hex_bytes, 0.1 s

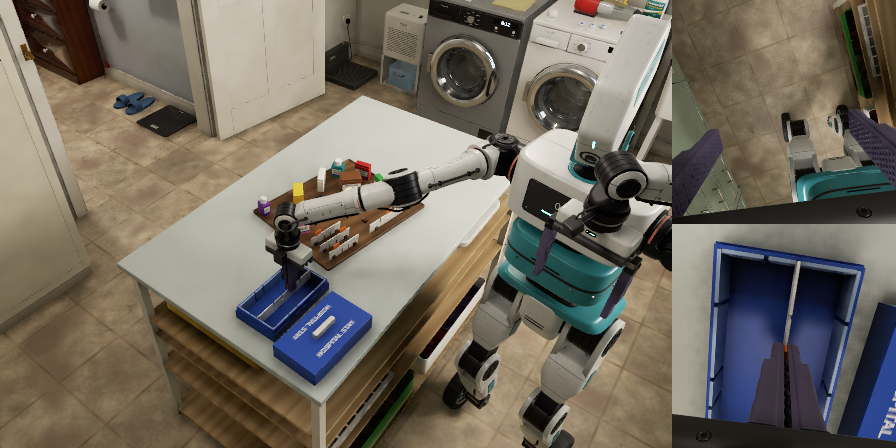R -112 1201 1096, 0 100 0, 80 0 -60, 2. L 445 776 708, 0 100 0, -67 0 74, 128. Base. Camera 1259, 1 66 75, 100 -1 0

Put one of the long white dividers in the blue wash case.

8027FF822800800800FFF800800800800800800000800800800
